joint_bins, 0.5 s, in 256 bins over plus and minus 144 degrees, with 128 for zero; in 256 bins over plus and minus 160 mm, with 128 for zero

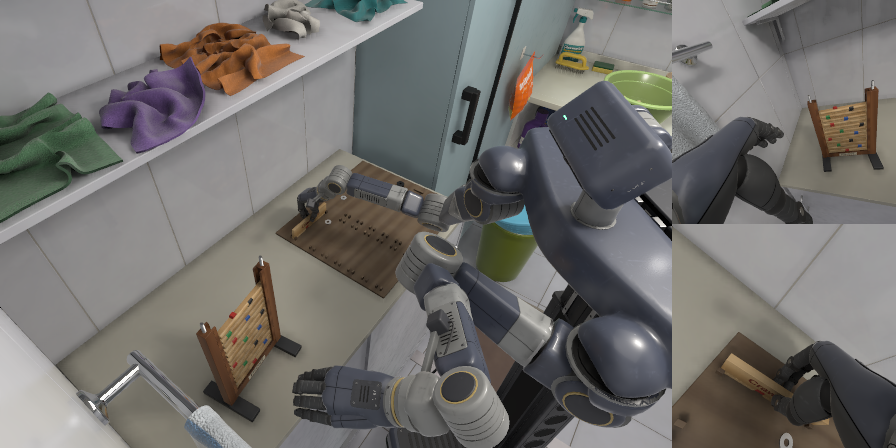R joints 76 43 -53 64 23 -58 17, 474 -611 828, 0 0 -100, 72 -69 0, 6, tips 15 36 124, 24 57 126, 7 57 125, -10 40 63, -21 39 57. L joints -43 99 63 115 -53 -116 -61, 464 166 1199, 15 -35 -92, -95 19 -22, 96, tips 15 12 123, 21 -106 124, 4 -106 125, -13 -107 122, -28 -104 102. Torso joints 608. Base. Camera 505 461 1852, -8 -71 -70, -99 11 0

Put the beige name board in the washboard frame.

129 129 128 135 128 121 130 0 128 128 128 128 128 128 128 128 128 128 129 125 128 129 125 128 128 128 128 128 128 128 255 128 128 128 128 128 128 128 128 128 128 128 128 128 128 128 128 128 128 128
